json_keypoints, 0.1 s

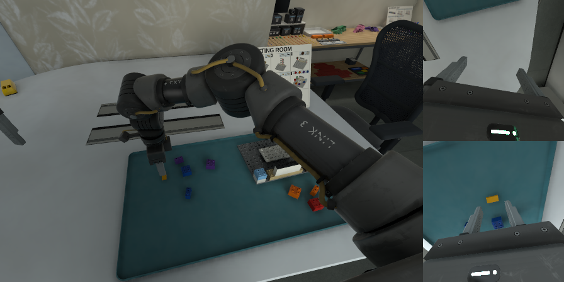R 568 41 66, 0 0 -100, 100 -1 0, 50. L 450 320 307, 0 0 -100, -90 43 0, 110. Base. Camera 129 -20 581, 69 -18 -70, -25 -97 0
{"right": {"points": [567.6, 40.6, 185.6, 533.1, 41.0, 65.5, 602.8, 40.4, 65.7]}, "left": {"points": [449.8, 320.3, 426.9, 391.2, 348.3, 306.9, 508.4, 292.2, 307.0]}, "base": [0.0, 0.0, 0.000]}

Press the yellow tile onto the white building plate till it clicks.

{"right": {"points": [566.4, 43.2, 159.4, 531.9, 44.0, 39.3, 601.5, 42.7, 39.5]}, "left": {"points": [449.7, 320.2, 426.8, 391.1, 348.2, 306.7, 508.3, 292.0, 306.8]}}
